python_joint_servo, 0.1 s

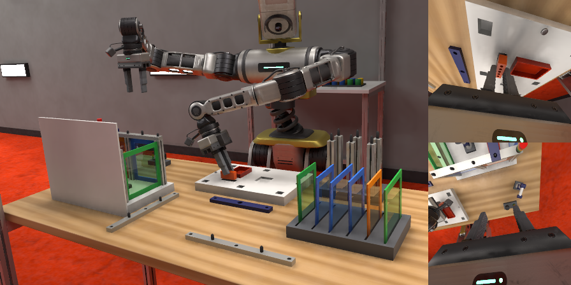R joints 116 74 -89 99 -78 115 32, 379 -401 315, 0 0 -100, -8 -100 0, 57. L joints 84 -13 -104 67 -97 101 -13, 403 -50 61, 3 42 -91, -100 8 0, 15. Torso joints 420. Base. Camera 1548 579 477, -84 -49 -24, -49 87 -7
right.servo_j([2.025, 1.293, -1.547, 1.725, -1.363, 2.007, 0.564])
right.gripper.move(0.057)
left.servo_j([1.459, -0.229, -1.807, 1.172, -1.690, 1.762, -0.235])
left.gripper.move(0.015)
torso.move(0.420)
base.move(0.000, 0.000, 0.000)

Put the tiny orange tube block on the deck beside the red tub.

left.servo_j([1.457, -0.229, -1.809, 1.167, -1.692, 1.759, -0.241])
left.gripper.move(0.000)
